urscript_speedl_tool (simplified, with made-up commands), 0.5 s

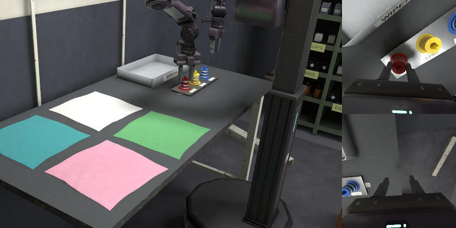R 278 575 2067, 0 100 0, 51 0 86, 56. L 112 613 1689, 0 100 0, 94 0 33, 39. Base. Camera 671, 3 43 90, 100 -8 0

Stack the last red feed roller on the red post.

right: speedl(in_tool([0.000, 0.000, 0.000, 0.00, 0.00, 0.00]), a=5)
right: rq_move(124)
left: speedl(in_tool([0.000, -0.001, 0.005, 0.02, 0.00, 0.00]), a=5)
left: rq_move(125)
set_base([0.000, 0.000, 0.000])
